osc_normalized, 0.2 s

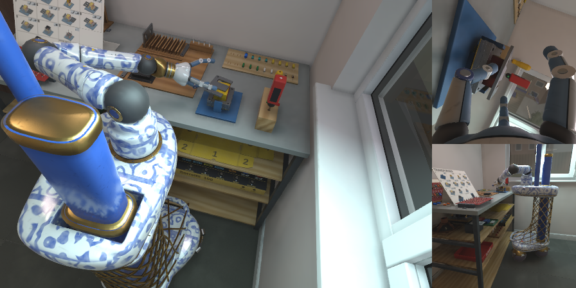R 456 -136 960, 35 -89 -30, -9 -35 93, 104, tips 0 -21 146, 69 40 147, -69 39 147. Base. Camera -395 -291 1628, 62 6 -78, 22 -97 10

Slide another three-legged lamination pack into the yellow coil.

[0.005, 0.029, 0.012, 0.181, 0.022, -0.049, -0.48, 0.000, 0.000, 0.000, 0.000, 0.000, 0.000, 0.000, 0.000, 0.000, 0.000, 0.000, 0.000]
